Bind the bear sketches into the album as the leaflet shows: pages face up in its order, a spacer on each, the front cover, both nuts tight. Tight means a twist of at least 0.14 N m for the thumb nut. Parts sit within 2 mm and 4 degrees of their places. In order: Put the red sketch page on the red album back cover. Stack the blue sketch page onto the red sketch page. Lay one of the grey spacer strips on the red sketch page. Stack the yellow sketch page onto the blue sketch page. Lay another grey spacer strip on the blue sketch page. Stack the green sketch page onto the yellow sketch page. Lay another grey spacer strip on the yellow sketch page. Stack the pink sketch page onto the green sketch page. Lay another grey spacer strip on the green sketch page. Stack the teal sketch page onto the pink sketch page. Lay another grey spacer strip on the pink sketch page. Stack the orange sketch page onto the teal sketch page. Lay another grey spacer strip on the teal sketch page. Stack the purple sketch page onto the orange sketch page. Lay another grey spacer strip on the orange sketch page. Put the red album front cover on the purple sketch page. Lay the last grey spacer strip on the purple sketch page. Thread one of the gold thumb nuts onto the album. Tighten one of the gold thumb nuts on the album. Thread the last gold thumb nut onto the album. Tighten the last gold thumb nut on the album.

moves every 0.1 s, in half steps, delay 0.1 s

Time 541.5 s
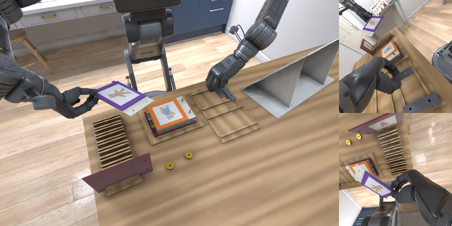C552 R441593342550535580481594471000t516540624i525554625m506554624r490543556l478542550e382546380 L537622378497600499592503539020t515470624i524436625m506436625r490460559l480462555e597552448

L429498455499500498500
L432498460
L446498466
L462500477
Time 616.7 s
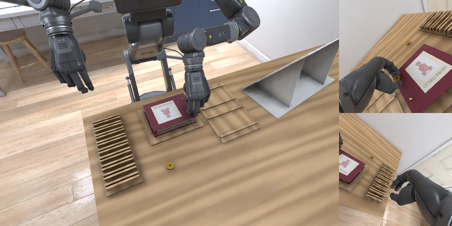C552 R435591351500600500532500405010t515534624i524559625m507559625r490540566l478539560e354540403 L514624356500600498501502600015t517469624i524439624m505438625r490460561l479460556e575584436

L504500500500598500500t500480493i498508497r500500497l500500498
L502500499499588503500t499482494r500499497l500500498e526452493
L503498501499584503500t499483494i498507498m500509497l500500498
L504498500498582501500i499506498m500508497l500499498
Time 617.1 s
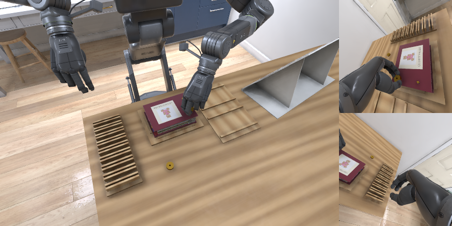C552 R435591351500600500532500405010t515534624i524559625m507559625r490540566l478539560e354540404 L514624356499600499564501577015t517468624i523439624m506438625r491459558l479460553e580574434

L502498499498582501500t498484495r499499499
L502500499500588500500t498485495r499499499l500499499
L502500499501596502500l500499499
L502500499501602502500r500499499
